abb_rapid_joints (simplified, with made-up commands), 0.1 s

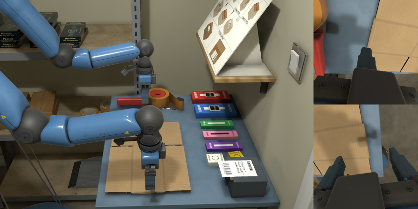R joints 3 26 76 9 -102 -2, 590 -210 115, 0 16 -99, 0 -99 -16, 94. L joints 7 26 73 10 -100 -6, 586 241 99, 0 -17 -99, 0 -99 17, 0. Torso joints 757. Base. Camera 569 -974 834, 5 85 -53, 100 -5 1
T_ROB_R: MoveAbsJ [3.3,25.7,75.7,9.4,-101.7,-1.5], v10, fine, tool0;
T_ROB_R: g_MoveTo 94.0;
T_ROB_L: MoveAbsJ [7.4,25.5,72.9,9.9,-99.7,-5.9], v10, fine, tool0;
T_ROB_L: g_MoveTo 0.0;
Set_torso [757.4];
Set_base [0.0,0.0,0.0];

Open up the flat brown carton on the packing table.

T_ROB_R: MoveAbsJ [3.3,26.0,75.8,9.4,-102.2,-1.5], v150, fine, tool0;
T_ROB_L: MoveAbsJ [7.3,25.7,73.1,9.9,-100.2,-5.6], v150, fine, tool0;
T_ROB_L: g_MoveTo 1.5;
Set_torso [734.8];
Set_base [-0.2,0.2,0.0];
